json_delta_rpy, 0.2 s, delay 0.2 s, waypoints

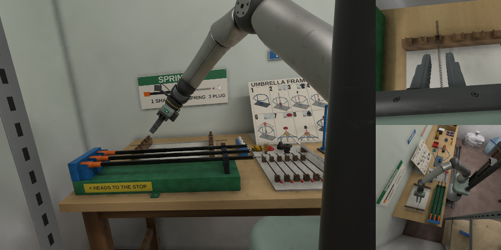R 517 519 110, -2 68 -73, 100 3 0, 21. Camera -229 264 289, 96 15 -22, 13 -99 -9

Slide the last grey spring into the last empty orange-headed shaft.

{"arm": {"position": {"x": 0.0, "y": -0.5, "z": -61.0}, "rotation": {"roll": -1.7, "pitch": -0.2, "yaw": 0.0}}}
